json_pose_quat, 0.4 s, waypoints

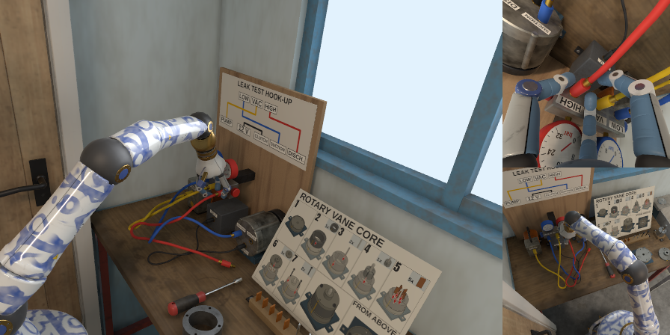R 695 61 988, 35 -1 -94, 2 100 0, 30, tips 0 -25 147, 22 13 147, -11 14 145. Base. Camera -35 -638 1536, 72 56 -41, 65 -75 10
{"arm": {"position": [0.695, 0.061, 0.988], "rotation": [0.178, 0.007, 0.984, -0.002], "gripper": 0.030, "thumb": [0.000, -0.025, 0.147], "index": [0.022, 0.013, 0.147], "middle": [-0.011, 0.014, 0.145]}, "base": [0.000, 0.000, 0.000]}

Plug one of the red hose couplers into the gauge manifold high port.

{"arm": {"position": [0.677, 0.064, 1.009], "rotation": [0.178, 0.010, 0.984, -0.002], "gripper": 0.042, "thumb": [0.000, -0.024, 0.147], "index": [0.022, 0.012, 0.146], "middle": [-0.036, 0.014, 0.148]}}
